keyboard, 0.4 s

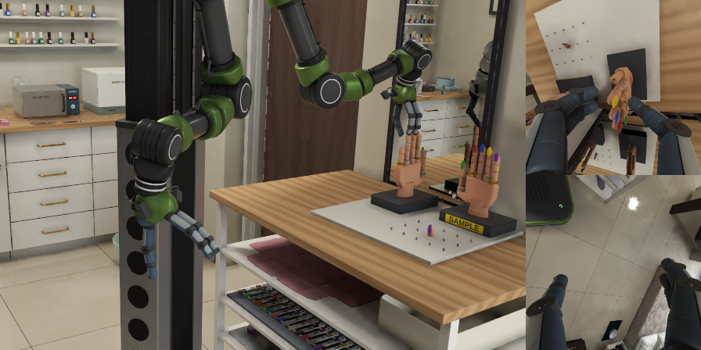R -139 495 1143, 46 87 -19, 80 -50 -33, 126, tips 0 -75 146, 12 74 147, -12 74 147. L 463 382 1960, 10 97 -24, -35 26 90, 41, tips 0 29 145, 12 -29 146, -12 -29 146. Base. Camera 637, 1 27 96, 100 -4 0

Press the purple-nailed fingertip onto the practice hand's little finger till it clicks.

L> a68 f28 s25 k3 q12 l1
